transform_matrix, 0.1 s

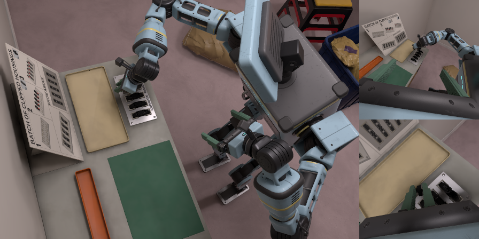R 529 -364 80, 39 -33 -86, -66 -75 -1, 18. L 414 78 458, 15 -83 -54, -98 -19 2, 110. Base. Camera 891 389 1515, -32 -32 -89, -86 49 13
right matrix: 0.642 -0.658 0.393 0.529 -0.567 -0.753 -0.335 -0.364 0.516 -0.008 -0.856 0.080; gripper: 0.018
left matrix: 0.122 -0.981 0.148 0.414 -0.529 -0.190 -0.827 0.078 0.840 0.023 -0.543 0.458; gripper: 0.110
base: 0.000 0.000 0.000

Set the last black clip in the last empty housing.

right matrix: 0.753 -0.481 0.449 0.502 -0.417 -0.877 -0.239 -0.383 0.509 -0.007 -0.861 0.081; gripper: 0.012
left matrix: 0.123 -0.981 0.148 0.414 -0.530 -0.191 -0.826 0.079 0.839 0.023 -0.543 0.458
